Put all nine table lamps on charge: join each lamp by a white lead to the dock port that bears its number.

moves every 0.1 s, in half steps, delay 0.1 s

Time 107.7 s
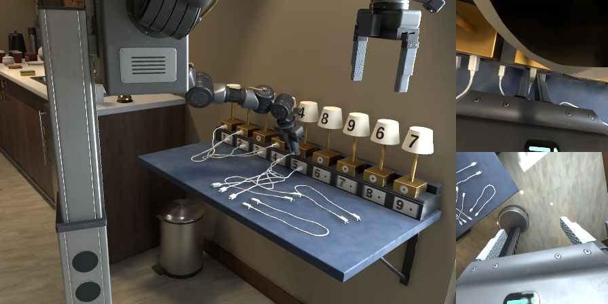C520 R569532439500600500535500406110e527441399 L570631630534590529564501424012e477570613

L498500498500500498500
hold
hold
L496494496
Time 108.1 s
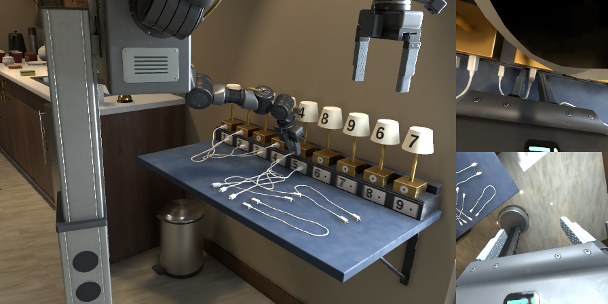C520 R570532440500600500535500406110e527441399 L570632630534589529565500424025e476570613

L491480491
L479464482
L462458469
L444466453
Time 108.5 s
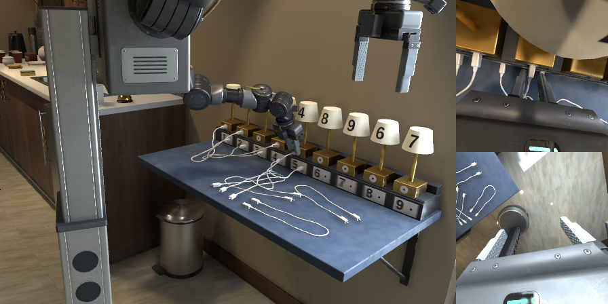C520 R570532440500600500535500406110e527441399 L568627627535589529564500424025e471574612

L434478447
L436488447
L459496465
hold
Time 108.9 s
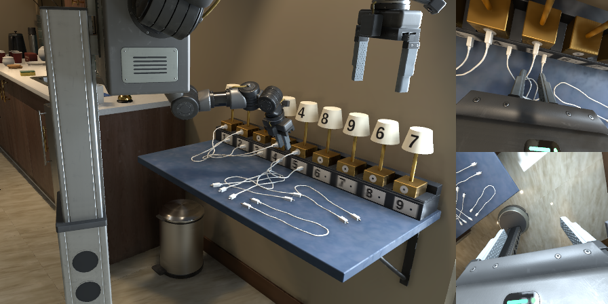C520 R569532440500600500535500406110e527441399 L555622617535589529564500424025e461581607

hold
hold
hold
L500498498500502500500
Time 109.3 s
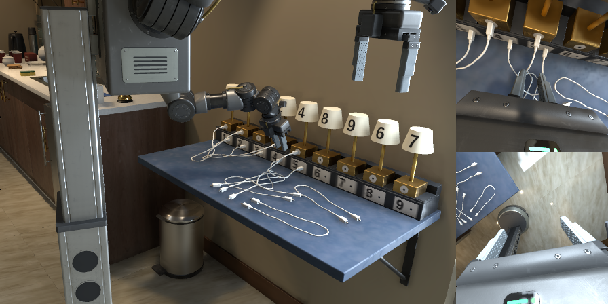C520 R570532440500600500535500406110e527441399 L555623617535589529565500424025e461581607

L507494493504510498500
L522486480508524497500
L537478465512542497500
L547470446518560495500
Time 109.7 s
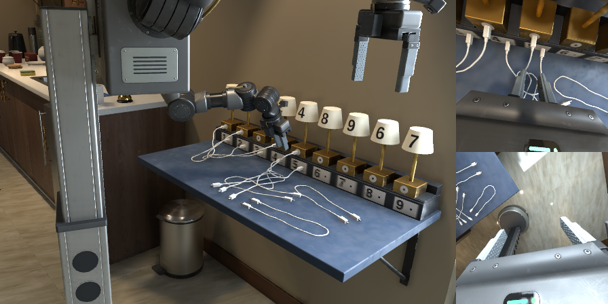C520 R569532440500600500535500406110e527441399 L556621615538588529559501419025e461581608

L550466428524578496500
L545468411532592497500
L534472396536604499500
L515484387542616501500e533458543
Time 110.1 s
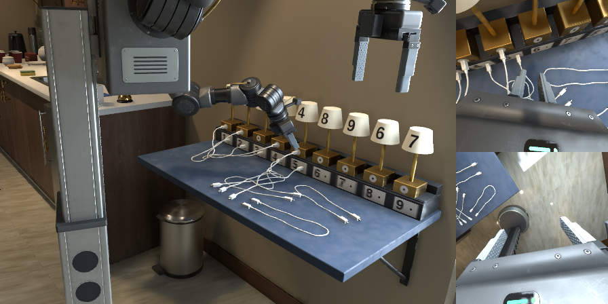C520 R570532440500600500535500406110e527441399 L567615599554582519506519402025e468574614

L491498383544626506500e535452545
L462518393547630510500e532448549
L431536404547634514500e528446546
L401550428545632518500e524444548
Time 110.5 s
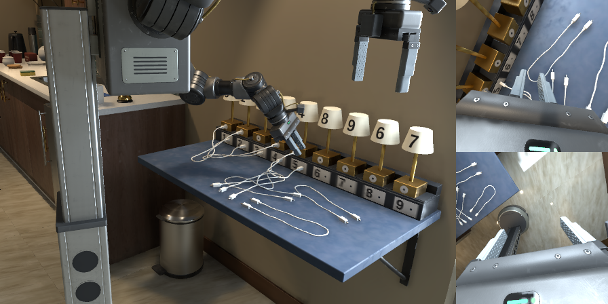C520 R570532440500600500535500406110e527441399 L563615577557582496433544440025e474565623

L377560458542628523500e522442548
L360564489538620529500e519442544
L348562516533614533500e515442541
L342554540527604536500e511444539
